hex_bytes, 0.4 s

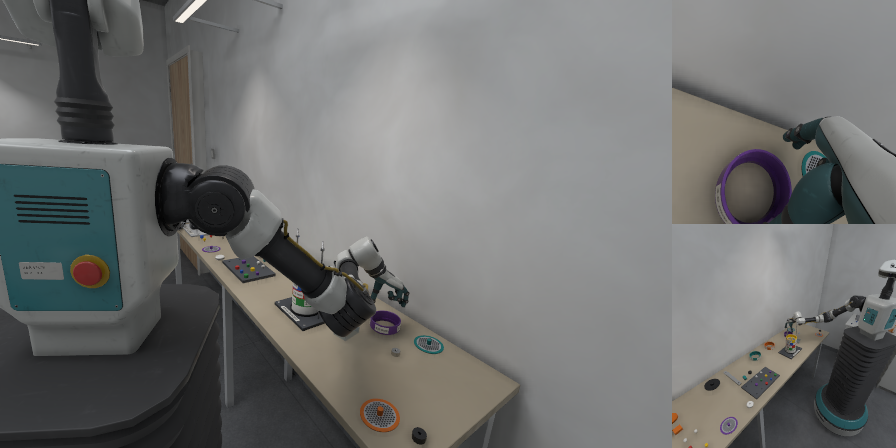R 202 521 961, -1 100 0, 95 1 31, 96, tips 15 -12 123, 24 106 124, 6 106 125, -10 41 65, -21 39 59. Base. Camera 609, 2 26 97, 100 -7 0

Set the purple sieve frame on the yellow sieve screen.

7F58268898087FA823000800800800800800800800800800800800800800800800800800800
